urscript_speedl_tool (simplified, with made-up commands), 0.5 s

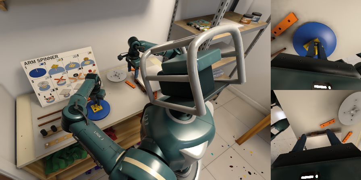R 13 582 736, 0 100 0, -55 0 84, 70. L -209 721 579, 0 100 -1, 98 0 -19, 12. Base. Camera 771, 4 71 70, 100 -5 0

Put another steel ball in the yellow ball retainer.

right: speedl(in_tool([0.000, 0.000, 0.000, 0.00, 0.00, 0.00]), a=5)
right: rq_move(94)
left: speedl(in_tool([0.000, 0.000, 0.001, 0.00, 0.00, 0.00]), a=5)
left: rq_move(203)
set_base([0.000, 0.000, 0.000])
